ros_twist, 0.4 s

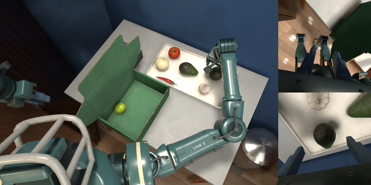R 445 -616 115, 14 -14 -98, 71 70 0, 91. L 312 104 334, 9 -28 -95, -8 -96 28, 36. Base. Camera -13 -271 946, 43 4 -90, -12 -99 -10

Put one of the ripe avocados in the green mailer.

right_twist: {linear: {x: 0.014, y: -0.015, z: -0.087}, angular: {x: 0.00, y: -0.02, z: 0.00}}
right_gripper: {position: 0.088}
left_twist: {linear: {x: 0.000, y: 0.000, z: 0.000}, angular: {x: 0.00, y: 0.00, z: 0.00}}
left_gripper: {position: 0.036}
cmd_vel: {linear: {x: 0.000, y: 0.000}, angular: {z: 0.000}}
